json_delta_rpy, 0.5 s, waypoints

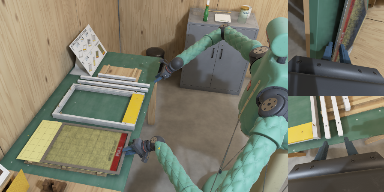R 721 -377 114, 67 -1 -74, 0 -100 0, 48. L 791 268 29, 86 2 -51, 51 1 86, 22. Base. Camera 509 1248 1244, 14 -77 -62, -98 -20 2

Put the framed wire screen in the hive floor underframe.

{"right": {"position": {"x": 0.1, "y": 0.8, "z": 0.2}, "rotation": {"roll": -0.1, "pitch": 0.0, "yaw": 0.0}}, "left": {"position": {"x": 4.3, "y": 0.4, "z": 0.5}, "grip": 0.08}, "base": {"forward": -0.5, "left": 0.4, "turn_left": 0.0}}
